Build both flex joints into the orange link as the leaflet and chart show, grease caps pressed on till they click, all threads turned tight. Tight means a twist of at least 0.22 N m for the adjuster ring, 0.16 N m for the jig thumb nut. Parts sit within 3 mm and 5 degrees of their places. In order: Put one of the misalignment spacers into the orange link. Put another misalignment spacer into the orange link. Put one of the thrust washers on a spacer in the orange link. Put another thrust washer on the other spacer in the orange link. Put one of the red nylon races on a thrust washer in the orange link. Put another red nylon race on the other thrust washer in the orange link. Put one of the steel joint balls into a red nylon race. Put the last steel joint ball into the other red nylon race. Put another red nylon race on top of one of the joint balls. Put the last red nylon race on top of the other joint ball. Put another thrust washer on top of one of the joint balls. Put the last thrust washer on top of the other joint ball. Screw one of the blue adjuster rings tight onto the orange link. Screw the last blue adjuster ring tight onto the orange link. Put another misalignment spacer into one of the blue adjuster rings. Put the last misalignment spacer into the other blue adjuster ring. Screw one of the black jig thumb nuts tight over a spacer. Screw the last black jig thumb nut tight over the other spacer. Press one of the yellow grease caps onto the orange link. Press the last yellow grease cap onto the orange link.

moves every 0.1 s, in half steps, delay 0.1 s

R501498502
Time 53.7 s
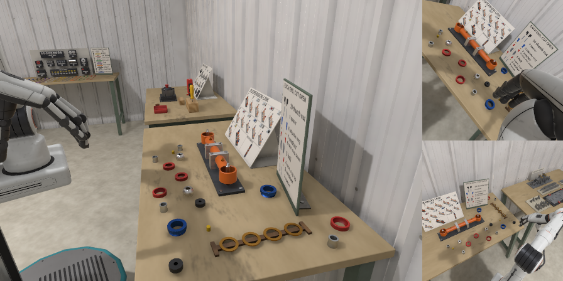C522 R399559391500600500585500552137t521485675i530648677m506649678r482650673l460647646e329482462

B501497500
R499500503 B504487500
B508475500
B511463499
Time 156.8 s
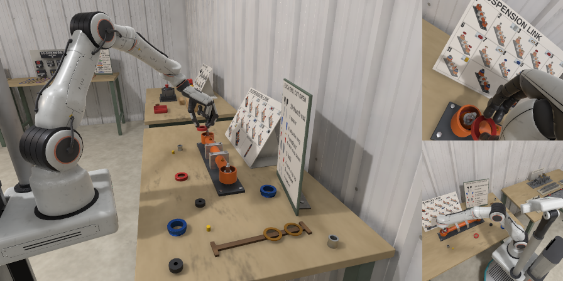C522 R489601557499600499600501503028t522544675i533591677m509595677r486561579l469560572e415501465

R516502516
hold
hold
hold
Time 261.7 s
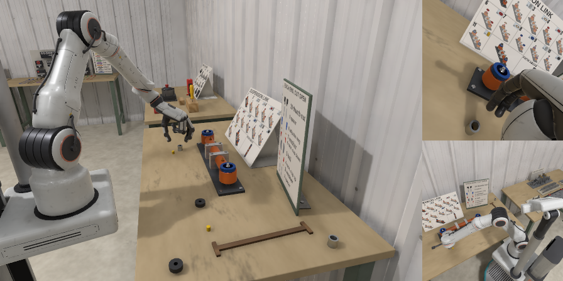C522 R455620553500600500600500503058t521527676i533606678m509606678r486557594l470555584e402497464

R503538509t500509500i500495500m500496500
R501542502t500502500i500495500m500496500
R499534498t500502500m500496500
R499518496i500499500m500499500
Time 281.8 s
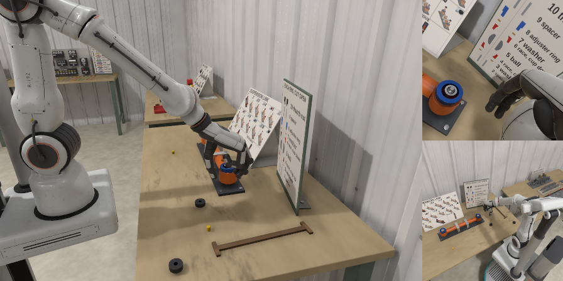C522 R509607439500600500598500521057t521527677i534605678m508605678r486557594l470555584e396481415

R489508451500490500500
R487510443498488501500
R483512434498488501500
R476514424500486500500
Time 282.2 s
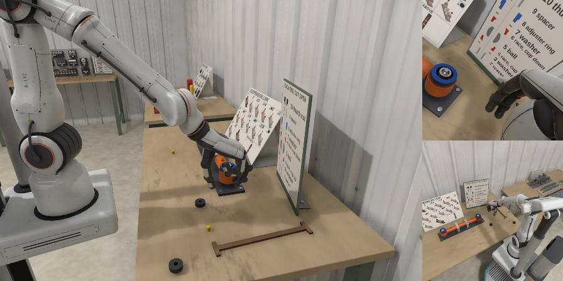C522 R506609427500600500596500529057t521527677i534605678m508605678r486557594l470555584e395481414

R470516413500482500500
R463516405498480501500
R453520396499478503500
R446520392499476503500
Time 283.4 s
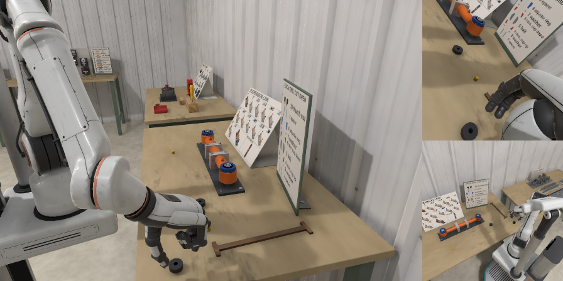C522 R476619369502600501575497566057t521527677i534605678m508605678r486557594l470555584e404483397

hold
hold
R500500500
hold
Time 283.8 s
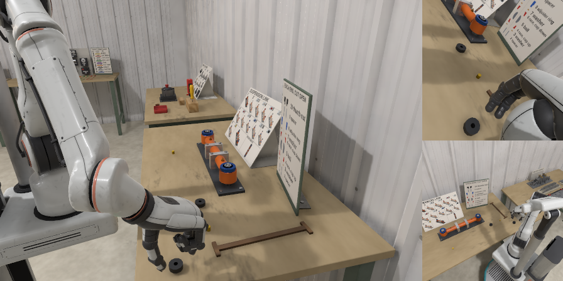C522 R475619368500600500575499567057t521527677i534605678m508605678r486557594l470555584e404484397

R498504505t500505500i499495500m501495500
R494510513
R490518520t500505500i500495500m500495500
R490526520t501500500i501500500m499500500
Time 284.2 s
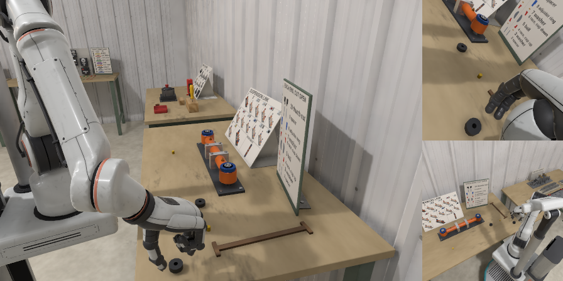C522 R474621369500600500575500567049t521531677i533601678m509601678r486557594l470555584e405484397

R494536513t501506499i500497499m500497499r500500499l500500499
R496544508t500501500i500498500m500498500r500501500l500501500
R499538503t500503500m500498500r500500499
R498524501t500509498i499496499m500496499r500501496l500501497
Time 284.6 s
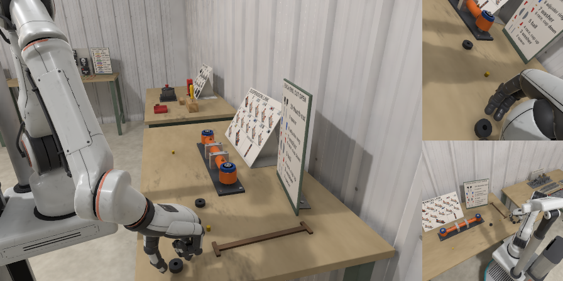C522 R473630372500600500575500567043t522535676i534598678m509598677r486557594l470556584e409485393

R500510500t500502500i500499500m500499500r499500500l500499500
Rt500497501i500501501m500501501r500500502
Rl501500502
R498500501i500501500l501500501
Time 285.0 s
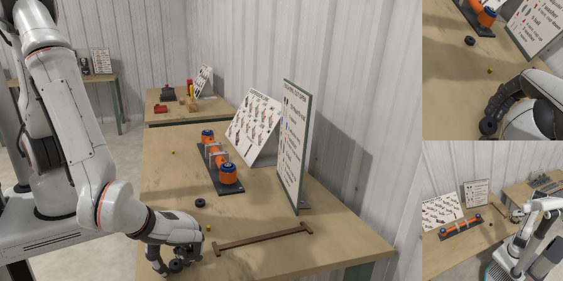C522 R473632372500600500575500567040t522536677i534598678m509597678r486557593l469555584e410486392

hold
Rt500506500i500494500m500494500
Ri500495500
Rt500506500i500495500m500494500
Rt500505500i500494500m500494500
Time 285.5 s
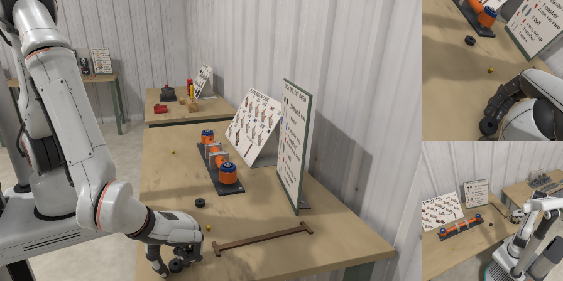C522 R473632372500600500575500567033t522539677i534594678m509593678r486557594l470555585e410486392

Rt499500500m500498500
Rt500504499i500498499m500498499r500500499
Rt501511497i499497499m500496498r500500497l500501497
Rt502518495i499495498m500493497r500500496l501500496
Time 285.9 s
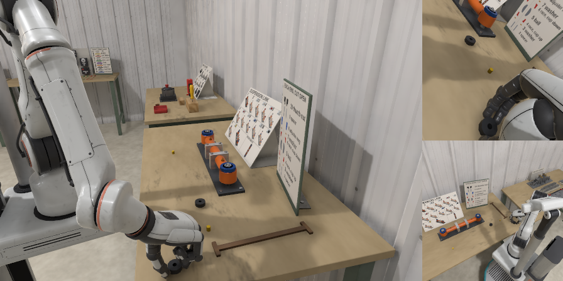C522 R473632372500600500575500567029t521540677i534591678m509590678r486557594l470555585e410486392

Rt502518495i499492498m500492497r500500496l501501496
Rt502518495i499490497m500491496r500500496l501501496
Rr500500496l501501496
Rr500500496l500501497
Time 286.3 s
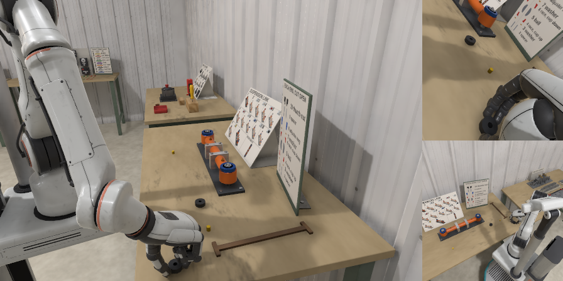C522 R473632372500600500575500567027t522543676i534591678m509590678r486557589l470556580e410486392

Rr499501496l500501497
Rm499491497r499501496l500501497
hold
R499498504r500501497l500501497
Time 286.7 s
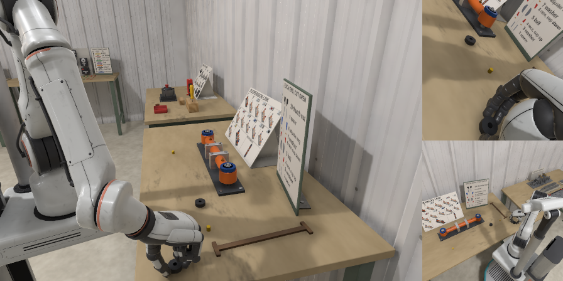C522 R473632372500600500575500567027t522542676i534591678m509590678r486558584l470558575e410486392

hold
Rr500502498l500501498
hold
hold
R501478502r499502499
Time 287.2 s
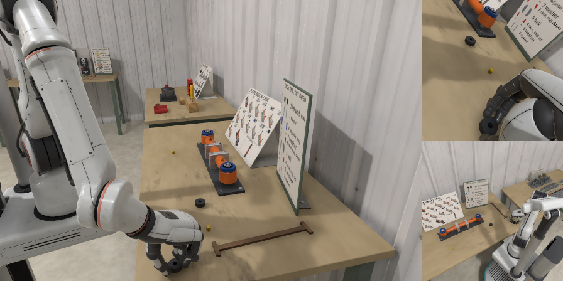C522 R473632372500600500575500567027t522542676i534591678m508590678r486560580l469559572e410486392

R501458504
R506446517500502500500
R514448533500506500500
R527458565501510502500
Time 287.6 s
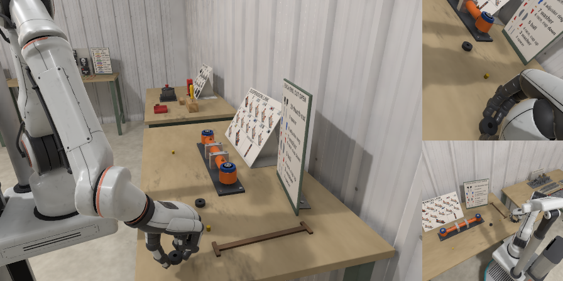C522 R474623375500600500575500566026t522543676i535591678m508589678r485561580l469559572e403483401

R538468593501514502500
R544476608500516500500
R545476611499518498500
R547474617501518497500
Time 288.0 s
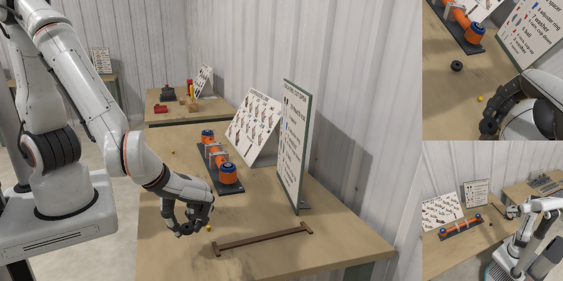C522 R481617392499600499581501558026t522543676i535591678m508589678r485561580l469559572e396481409

R546474615501518497500
R543476612501518496500
R544474610502518495500
R541476600503516497500
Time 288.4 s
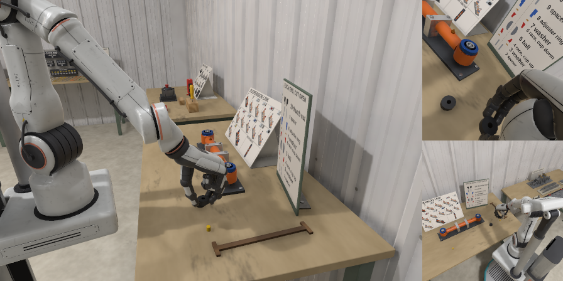C522 R491612417498600498589502546026t521543676i535591678m508589678r485561580l469559572e389481414

R534478586503514497500
R530480574503512497500
R527482565501510497500
R525484561501508497500
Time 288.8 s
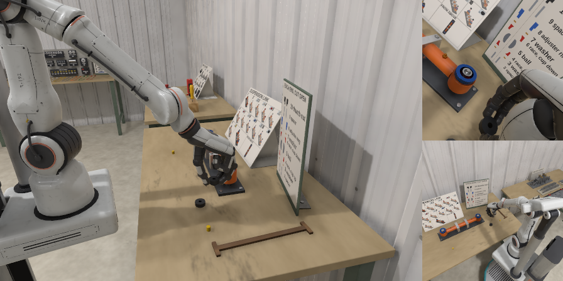C522 R499608436499600499593502536026t522543676i535591678m508589678r485561580l469559572e389481414

R522484558503508497500
R521484556503508497500
R521488554501508497500
R521488556502508499500
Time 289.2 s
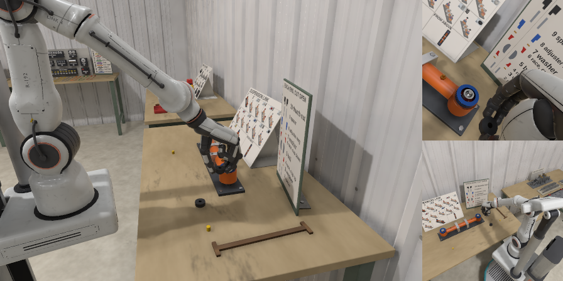C522 R504605449500600500595500530026t522542676i535591678m508589678r485561580l469559572e393481415

R522488558502510499500
R524492557500510500500
R520500552500508500500t503518495i497490497m500493497
R516504539501506497500
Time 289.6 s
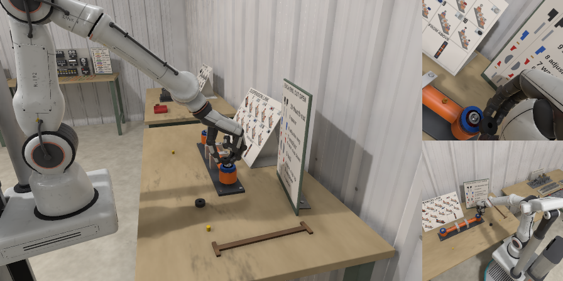C522 R510603463499600499597501523026t522543676i535591678m508589678r485561580l469559572e401481419

R507502521
hold
R499498498502500499500
hold
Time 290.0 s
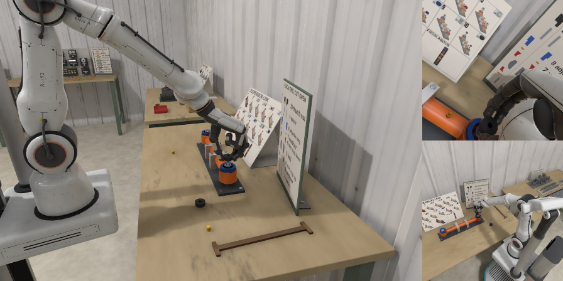C522 R512604467500600499598500521026t522542676i533591678m508589678r485561580l469559572e403482420

hold
hold
hold
R499500496
R498500494
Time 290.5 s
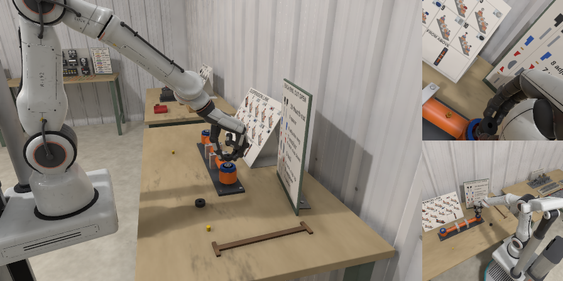C522 R512604467500600500598500521026t522542676i533591678m508589678r485561580l469559572e403482420

hold
hold
R498504501
R498510501
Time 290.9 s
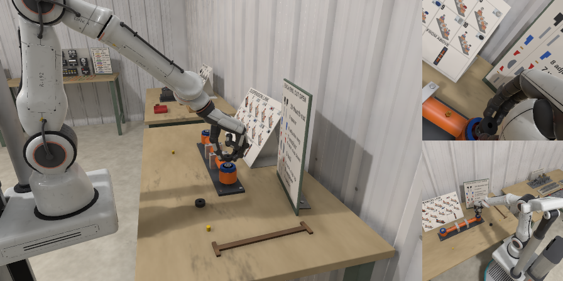C522 R512604466500600500598500521026t522542676i533591678m508589678r485561580l469559572e402482420

R497512499
R497508499
R497506499
R499506498
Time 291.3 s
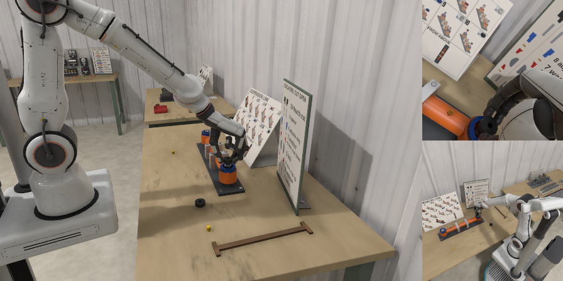C522 R511607467500600500598500521026t522542676i533591678m508589678r485561580l469559572e404482420

Rt501517495
hold
hold
R497502499500510500500
R497502499500524500500
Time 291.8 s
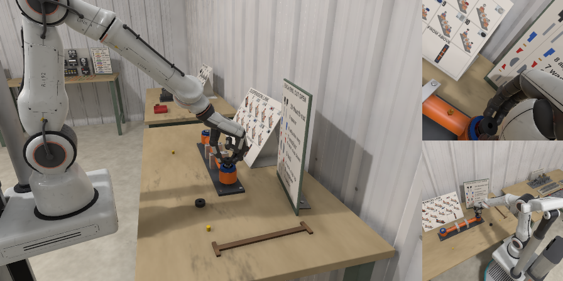C522 R512607467500600500598500520026t522542676i533591678m508589677r485561580l469559572e404482421

R497502499498536501500
R499500498498546501500
R500500500498558501500
R500500500498568501500
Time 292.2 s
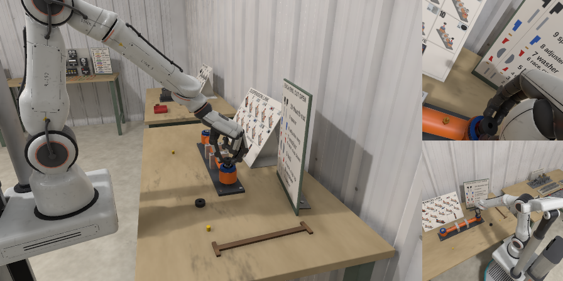C522 R511607467500600501599500484026t521542676i533590678m508589677r485561580l469559572e406483424

R500498500498574501500
R500498500498576501500
R500498500498566501500
R500498500498548501500
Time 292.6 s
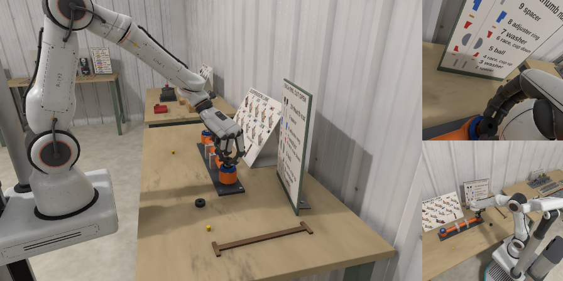C522 R511607467500600501579500439026t521542676i533590678m508589677r485561580l469559572e412485430

R500498500498530501500
hold
Rt504518495m500493498
hold
